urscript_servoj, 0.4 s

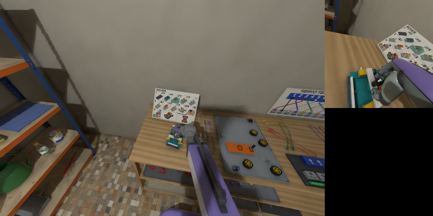R joints -11 78 33 21 -43 -31, 630 177 885, 1 4 -100, 85 52 3, 26, tips 15 27 121, 23 68 123, 7 68 122, -8 30 76, -18 31 68. Torso joints 691. Base. Camera 39 186 1680, 75 13 -65, 17 -99 0
servoj([-0.1949, 1.3583, 0.033, 0.3586, -0.7568, -0.5338])
rq_move(184)
set_thumb([0.015, 0.027, 0.121])
set_index([0.023, 0.068, 0.123])
set_middle([0.007, 0.068, 0.122])
set_ring([-0.008, 0.030, 0.076])
set_little([-0.018, 0.031, 0.068])
set_torso([0.691])
set_base([0.000, 0.000, 0.0000])

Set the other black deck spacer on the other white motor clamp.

servoj([-0.1948, 1.4643, 0.021, 0.3199, -0.8505, -0.4640])
rq_move(173)
set_thumb([0.015, 0.025, 0.121])
set_index([0.024, 0.070, 0.123])
set_middle([0.007, 0.070, 0.122])
set_ring([-0.008, 0.031, 0.078])
set_little([-0.018, 0.032, 0.070])
set_base([0.000, 0.000, 0.0001])
